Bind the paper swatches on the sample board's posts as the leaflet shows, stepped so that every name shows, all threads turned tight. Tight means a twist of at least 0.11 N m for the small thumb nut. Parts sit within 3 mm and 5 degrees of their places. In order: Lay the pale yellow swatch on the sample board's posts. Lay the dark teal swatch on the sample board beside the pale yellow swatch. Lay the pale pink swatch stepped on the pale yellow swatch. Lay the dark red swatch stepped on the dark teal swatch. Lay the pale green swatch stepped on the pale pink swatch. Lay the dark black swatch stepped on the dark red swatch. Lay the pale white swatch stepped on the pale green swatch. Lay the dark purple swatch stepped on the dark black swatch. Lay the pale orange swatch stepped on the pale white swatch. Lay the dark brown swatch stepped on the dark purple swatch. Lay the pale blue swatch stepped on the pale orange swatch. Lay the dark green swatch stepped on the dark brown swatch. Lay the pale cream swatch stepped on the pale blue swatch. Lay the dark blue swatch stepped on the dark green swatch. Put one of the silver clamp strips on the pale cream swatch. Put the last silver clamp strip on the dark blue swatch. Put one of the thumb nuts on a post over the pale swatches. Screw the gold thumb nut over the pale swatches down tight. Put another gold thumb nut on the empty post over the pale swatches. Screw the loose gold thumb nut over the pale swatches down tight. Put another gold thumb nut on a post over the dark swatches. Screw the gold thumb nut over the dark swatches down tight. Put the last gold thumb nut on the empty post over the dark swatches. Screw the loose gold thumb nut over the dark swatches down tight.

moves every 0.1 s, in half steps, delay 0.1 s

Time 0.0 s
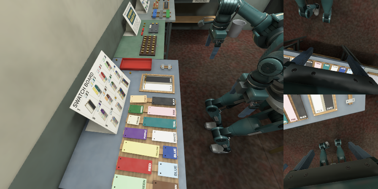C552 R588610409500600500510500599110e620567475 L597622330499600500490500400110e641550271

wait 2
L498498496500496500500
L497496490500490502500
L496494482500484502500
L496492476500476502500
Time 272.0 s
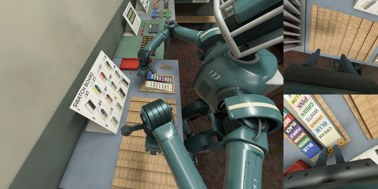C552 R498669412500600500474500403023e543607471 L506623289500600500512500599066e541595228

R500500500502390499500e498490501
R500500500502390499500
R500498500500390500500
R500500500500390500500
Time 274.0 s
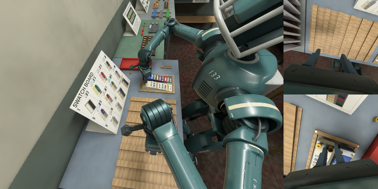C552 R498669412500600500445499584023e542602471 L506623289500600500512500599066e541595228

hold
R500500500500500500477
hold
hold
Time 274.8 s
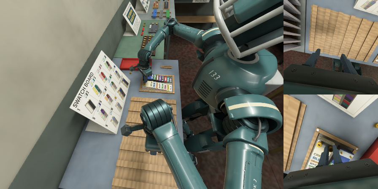C552 R498669412500600500455500589014e542602471 L506623289500600500512500599066e541595228

R500500500500604500500
R500500500500608500500e497500497
R500500500498610501500
R500500500498610501500
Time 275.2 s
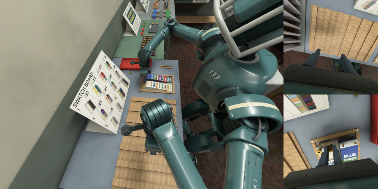C552 R498669412500600500534500594014e542603471 L506623289500600500512500599066e541594228

R500500500500610500500
R500500500500610500500e501498502
R500500500498608501500
R500500500498610501500
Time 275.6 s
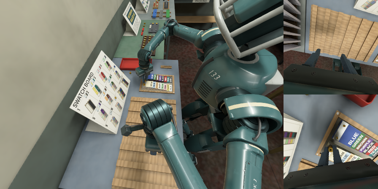C552 R498669412500600500593500538014e542603471 L506623289500600500512500599066e541595228

R500500500500610500500
R499500498500610500500
R499500498501610502500
R500500500499610503500e503502501
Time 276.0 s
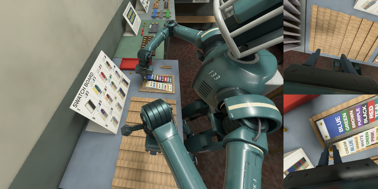C552 R498669412501600500590500457014e542605471 L506623289500600500512500599066e541595228

R500500500498610501500
R500500500500610500500
R500500500500610500500e500500500
R500500500500608500500
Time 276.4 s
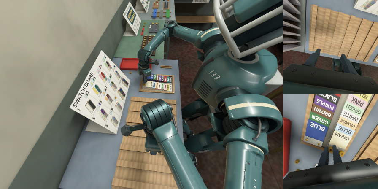C552 R498669412500600500528500404014e543605471 L506623289500600500512500599066e541595228

R500500500500610500500
R500500500500608500500
R500500500500586500500
R500500500500460500500
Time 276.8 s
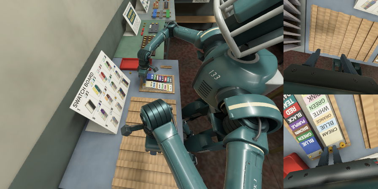C552 R498669412501600500455500411014e543607471 L506623289500600500512500599066e541595228

hold
hold
hold
hold
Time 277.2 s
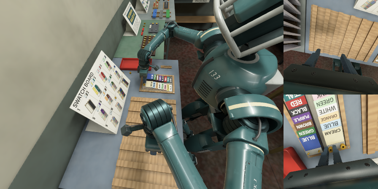C552 R498669412500600500485500401014e543607471 L506623289500600500512500599066e541595228

R500500500500528500500
R500500500500552500500
R500500500500540500500
hold
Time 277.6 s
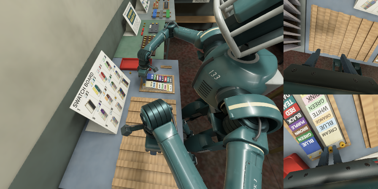C552 R498669412501600500461500408014e543607471 L506623289500600500512500599066e541595228

R500500500500504500500
hold
R500500500500502500510
hold
R500500500500500500500
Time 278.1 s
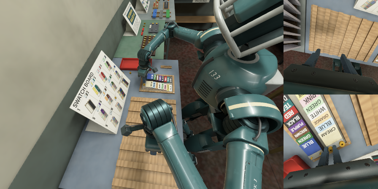C552 R498669412501600500460500408021e543607471 L506623289500600500512500599066e541595228

hold
R500498500
R500488500
R501476502
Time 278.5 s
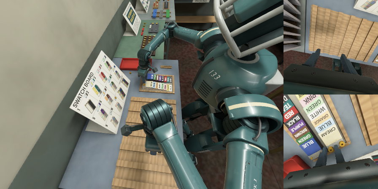C552 R498668412501600500460500408024e543607471 L506623289500600500512500599066e541595228

R496462514500502500500e507478508
R492458528500512500500e512476511
R489472548500546500500e523482518
R481492563500582500500
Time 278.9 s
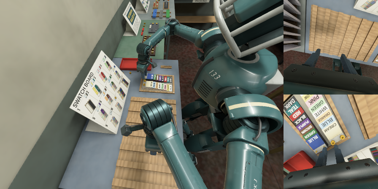C552 R496660418500600500446500416024e546603474 L506623289500600500512500599066e541594228

R471504577500596500500
R457506581500592500500
R441508570500570500500
R425508552500546500500
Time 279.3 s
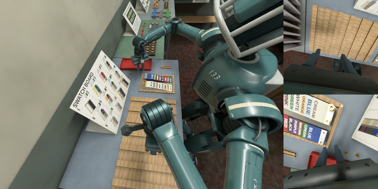C552 R487661435501600500406500467024e549603476 L507623289500600500512500599066e541595228

R411508530501524502500
R404508515
R402508509
R405508506
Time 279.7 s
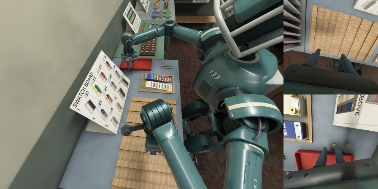C552 R467663440500600500403500478024e536605466 L506623289500600500512500599066e541595228

R417514504
R434520503500498500500
R460528501
R485530499
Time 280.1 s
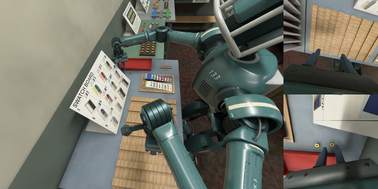C552 R452667442501600499402501478024e526607452 L506623289500600500512500599066e541595228

R497520499
hold
hold
hold
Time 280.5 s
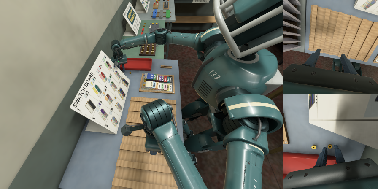C552 R452670442500600500403500477024e525608452 L506623289500600500512500599066e541595228

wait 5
R500502500
hold
hold
hold
R503512503
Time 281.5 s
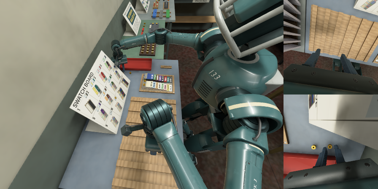C552 R452670442500600500403500477024e526608452 L506623289500600500512500599066e541595228

R504524507
R504526507
R503522503
R501520502
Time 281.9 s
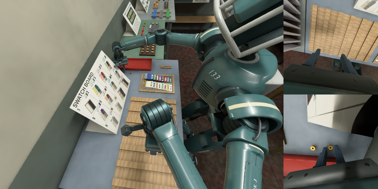C552 R453674443500600500403500477024e526610452 L506623289500600500512500599066e541595228

R500518500
hold
R500504500500500500476
hold
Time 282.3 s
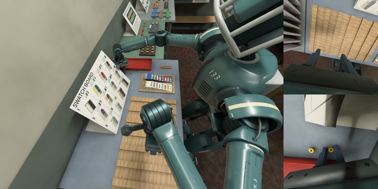C552 R453677443500600500403500477024e526611452 L506623289500600500512500599066e541595228

hold
hold
R500496500
R500482500
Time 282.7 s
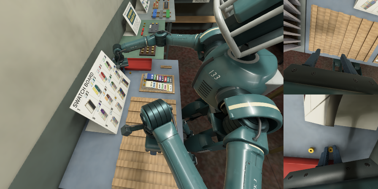C552 R453677443500600500403500477014e526611452 L506623289500600500512500599066e541595228

R500462500
R502438499
R509426501
R540442512
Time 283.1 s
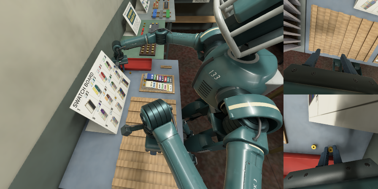C552 R453667443500600500403500477014e527606455 L506623289500600500512500599066e541595228

R576470521
R597490519500500500500e576486582
R598502510500494500500e576490570
R573504497499464498500e554500543
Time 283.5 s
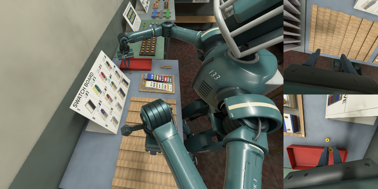C552 R470661446499600500403499476014e543603472 L506623289500600500512500599066e541595228

R544504487499430498500
R527504485501408497500
R517504488499396498500
R515502489499392498500
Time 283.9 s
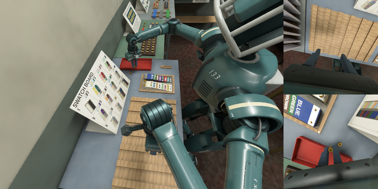C552 R479662443500600500430500428014e547603475 L506623289500600500512500599066e541594228

R515502487500392500500
R512500485500392500500
R511500484500392500500
R511502482500392500500e500494500
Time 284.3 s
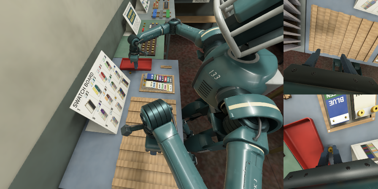C552 R482662441500600500506500400014e548604475 L506623289500600500512500599066e541594228

R513502481500392500500e503492503
R512500479500390500500
R514500479499392498500
R514500479499392498500
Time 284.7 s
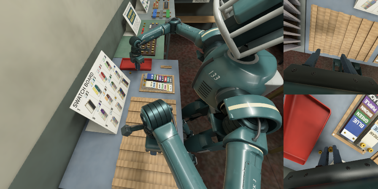C552 R486662436500600500584500445014e548603475 L506623289500600500512500599066e541595228

R514504479500392500500
R511502477500392500500
R511502477500392500500e500494500
R514502479500390500500
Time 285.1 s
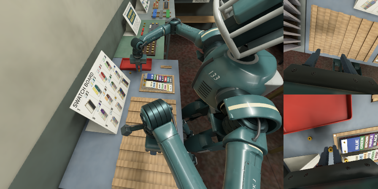C552 R488663431500600500599500515014e548603475 L506623289500600500512500599066e541595228

R514502479500390500500
R514502479499392498500
R513500477499392498500
R513502477502392499500
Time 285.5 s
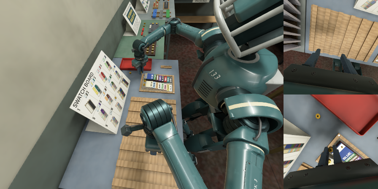C552 R491663426500600500556500583014e547603475 L506623289500600500512500599066e541594228

R514502479502394499500
R513502481500402500500e497496499
R510502484500412500500e497494499
R506500487500434500500e497496499
